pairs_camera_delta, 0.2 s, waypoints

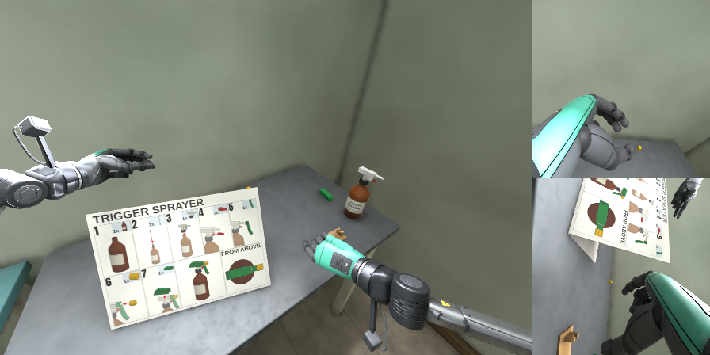R 157 197 511, 12 5 99, -95 -29 13, 54, tips 14 0 125, 15 94 125, 6 44 74, -10 40 66, -22 39 60. L -318 -40 488, 75 1 66, 59 45 -67, 26, tips 15 -26 124, 24 -67 126, 6 -68 125, -10 -40 66, -21 -39 60. Base. Camera 1444, 0 -83 -56

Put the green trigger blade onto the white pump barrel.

R: position x=+0 y=+0 z=+0 rotation rx=+0.0 ry=-0.4 rz=-0.4 thumb thumb_x=+0 thumb_y=+0 thumb_z=+0 index index_x=+0 index_y=+0 index_z=+0 middle middle_x=+0 middle_y=+0 middle_z=+0 ring ring_x=+0 ring_y=+0 ring_z=+0 little little_x=+1 little_y=+1 little_z=+0 | L: position x=-34 y=+32 z=+29 rotation rx=-4.5 ry=+1.3 rz=+11.4 grip=-1 thumb thumb_x=+0 thumb_y=+0 thumb_z=+0 middle middle_x=+0 middle_y=+1 middle_z=+1 ring ring_x=+0 ring_y=+0 ring_z=+0 little little_x=+0 little_y=+1 little_z=+0 | base forward=+0 left=+0 turn_left=+0.0
